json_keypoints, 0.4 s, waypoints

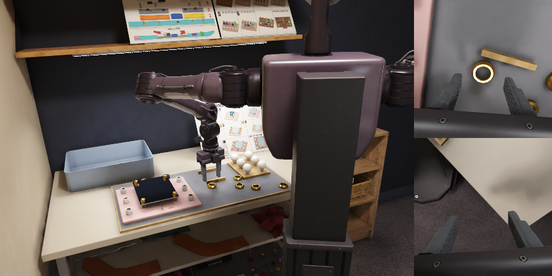R 426 -139 922, 0 0 -100, 99 -14 0, 69. L 352 345 842, 0 0 -100, 64 -77 0, 59. Base. Camera -868 169 1459, 93 14 -34, 14 -99 -4
{"right": {"points": [426.3, -139.2, 1041.9, 382.0, -132.7, 922.0, 470.2, -145.4, 921.8]}, "left": {"points": [352.6, 344.7, 961.8, 377.6, 314.4, 841.8, 327.1, 374.9, 841.8]}, "base": [0.0, 0.0, 0.000]}

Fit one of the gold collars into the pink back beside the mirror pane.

{"right": {"points": [426.7, -139.3, 1041.3, 382.3, -132.8, 921.4, 470.6, -145.5, 921.2]}, "left": {"points": [352.0, 344.6, 952.7, 377.2, 314.3, 832.8, 326.6, 374.7, 832.7]}, "base": [0.1, 0.0, -0.001]}
